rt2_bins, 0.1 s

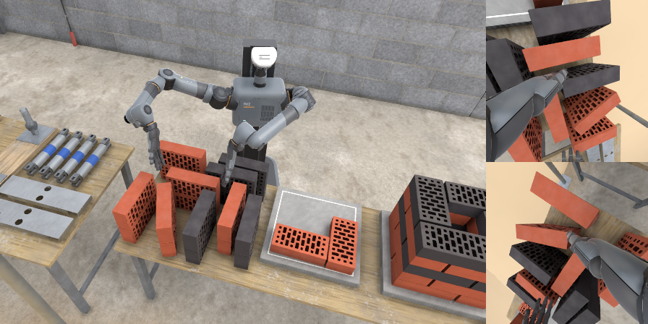R 533 -438 367, 52 81 -26, 10 -36 -93, 27, tips 58 103 74, 33 139 101, 6 153 101, -22 144 97. L 614 -242 363, 24 -92 -29, -13 -33 93, 28, tips 58 -103 74, 33 -143 97, 6 -153 101, -22 -144 97. Base. Camera 1617 -190 1455, -69 6 -72, 3 100 5

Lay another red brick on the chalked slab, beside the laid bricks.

0 128 128 124 128 128 128 182 128 128 128 128 128 128 128 128 128 128 128 128 128 128 124 128 128 128 180 128 128 128 128 128 128 128 128 128 128 128 128 128 128 128
